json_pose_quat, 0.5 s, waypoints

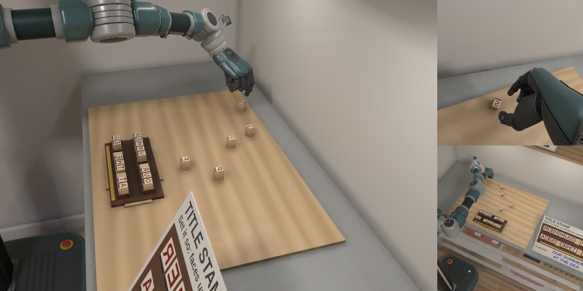R 754 -11 83, 10 10 -99, 68 -73 0, 21, tips 15 22 125, 15 72 126, 7 43 74, -10 40 66, -21 39 60. Base. Camera 391 -1030 643, 23 78 -58, 96 -27 1
{"arm": {"position": [0.754, -0.011, 0.083], "rotation": [0.028, -0.928, -0.365, -0.066], "gripper": 0.021, "thumb": [0.015, 0.022, 0.125], "index": [0.015, 0.072, 0.126], "middle": [0.007, 0.043, 0.074], "ring": [-0.010, 0.040, 0.066], "little": [-0.021, 0.039, 0.060]}, "base": [0.000, 0.000, 0.000]}

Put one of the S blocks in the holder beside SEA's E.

{"arm": {"position": [0.770, -0.005, 0.063], "rotation": [0.034, -0.908, -0.410, -0.079], "thumb": [0.015, 0.021, 0.125], "index": [0.015, 0.071, 0.125], "middle": [0.007, 0.043, 0.075]}}
